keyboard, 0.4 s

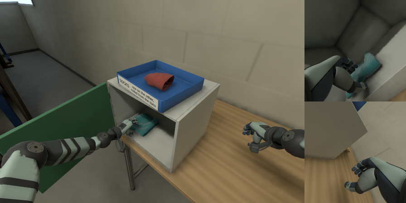R 370 440 367, 3 97 25, 9 -25 96, 33, tips 12 16 104, 17 62 105, 3 62 105, -11 63 102. L -100 594 564, 37 78 50, -47 62 -63, 46, tips 12 -10 105, 18 -68 105, 3 -69 105, -11 -69 102. Base. Head 6 36. Camera 658, 0 58 81, 100 0 0

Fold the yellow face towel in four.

L> a1 r5 s1 z3
